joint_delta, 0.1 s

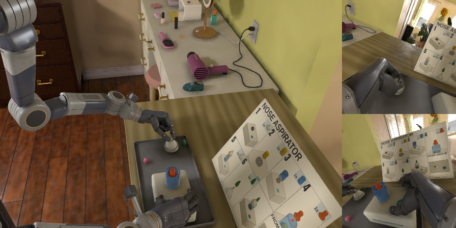R joints 13 -10 -18 72 97 -29 -54, 440 -15 88, 22 79 -57, 97 -14 19, 71, tips 15 4 124, 21 90 125, 4 89 125, -12 91 121, -21 83 110. L joints -40 -2 71 64 81 -44 -34, 478 254 67, 41 -72 -56, -87 -49 0, 0, tips 15 -36 124, 16 -55 126, 7 -43 70, -10 -40 62, -21 -39 56. Torso joints 746. Base. Camera 311 -559 861, 16 75 -64, 98 -19 1

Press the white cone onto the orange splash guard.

R498502500495494500513501t500501500i500500500m500500500r499500501l495495501 L467427416593513542606500t501488496i502512496m500500498r500500497l501499498 T499 B500500500
